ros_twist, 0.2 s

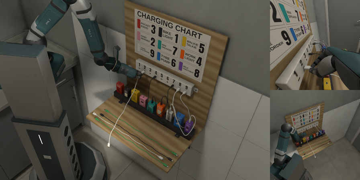R 147 -517 1064, 60 -50 -62, -66 -75 -4, 0, tips 16 38 124, 17 53 125, 6 44 67. Base. Camera -992 -670 1989, 73 12 -67, 16 -99 0

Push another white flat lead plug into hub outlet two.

twist: {linear: {x: 0.000, y: 0.000, z: 0.000}, angular: {x: 0.00, y: 0.00, z: 0.00}}
gripper: {position: 0.000}
thumb: {thumb_x: 0.000, thumb_y: 0.001, thumb_z: 0.000}
index: {index_x: 0.000, index_y: 0.000, index_z: 0.000}
middle: {middle_x: 0.000, middle_y: 0.000, middle_z: 0.000}
cmd_vel: {linear: {x: 0.000, y: 0.000}, angular: {z: 0.00}}
